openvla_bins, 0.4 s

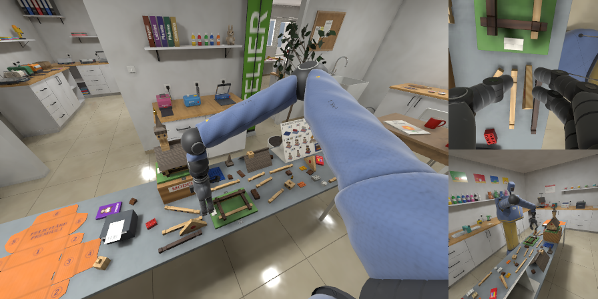R -92 263 705, 2 81 58, 40 53 -75, 28, tips 0 -26 176, 15 24 178, -15 24 178. Base. Camera 777, 0 -79 -61

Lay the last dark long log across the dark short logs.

66 168 88 127 127 126 47 128 128 128 128 128 128 128 128 128 128 128 128
